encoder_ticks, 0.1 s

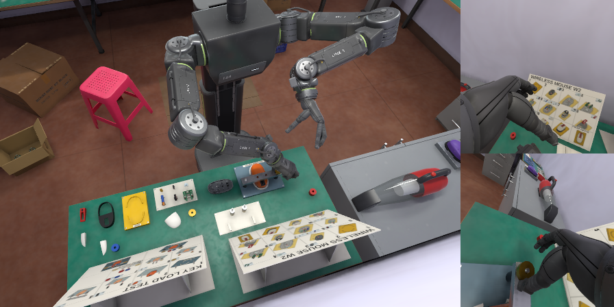R joints 91 18 -122 99 49 -29 55, 481 43 79, 0 0 -100, 59 81 0, 64, tips 15 -3 104, 20 73 105, 5 74 105, -8 34 56, -18 33 50. L joints 115 40 -105 133 43 -73 154, 502 36 371, 42 -62 -66, -85 -53 -5, 81, tips 13 10 103, 18 -89 104, 3 -89 105, -11 -90 102, -24 -88 86. Torso joints 785. Base. Camera 823 -335 1028, -46 19 -87, 37 93 0
3078,2256,655,3176,2606,1716,2677,64,15,-3,104,20,73,105,5,74,105,-8,34,56,-18,33,50,3357,2505,851,3559,2538,1218,3796,81,13,10,103,18,-89,104,3,-89,105,-11,-90,102,-24,-88,86,785,0,0,2048

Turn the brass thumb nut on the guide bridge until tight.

3073,2257,662,3189,2591,1701,2690,47,17,3,104,20,73,105,5,74,105,-8,34,56,-18,33,50,3357,2506,851,3559,2538,1219,3796,81,13,10,103,18,-89,104,3,-89,105,-11,-90,102,-24,-88,86,785,0,0,2048
